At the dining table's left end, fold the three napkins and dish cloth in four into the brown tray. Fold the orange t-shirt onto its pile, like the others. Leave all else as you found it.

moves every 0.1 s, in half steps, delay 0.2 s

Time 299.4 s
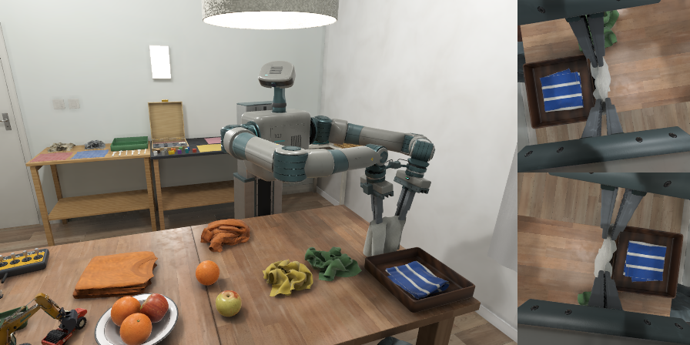C519 R614644515518598506529500404002e523574478 L637644522481598495471499596010e678589605

R511508459 L511508459
R511508455e500506498 L511506455
R511506453e502504500 L511506453
R511508453e502504500 L513506453
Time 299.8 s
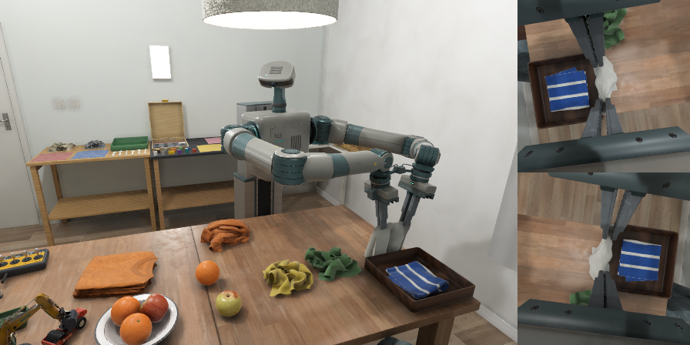C519 R616646509518598506529500404002e523575478 L639646516482598495471500596010e676590600

R511508455 L513508455
R513510457 L513510457e484500462
R513512459 L511512459e484500464
R511516459 L511516459
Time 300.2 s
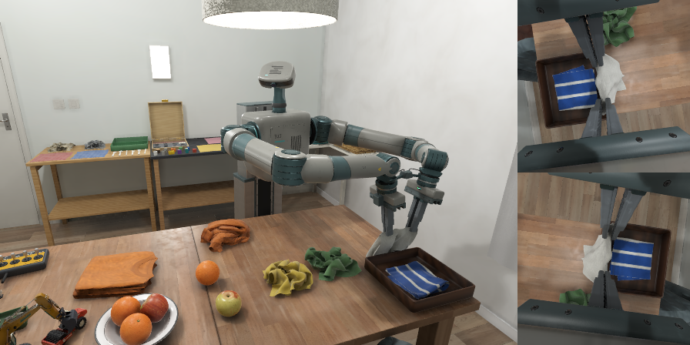C519 R618648500518598506529500404002e523576478 L641648507482598495471500596010e674590593

R511518459 L509518459
R511518459 L509520459
R511520459 L509520459
R508520461 L510520461
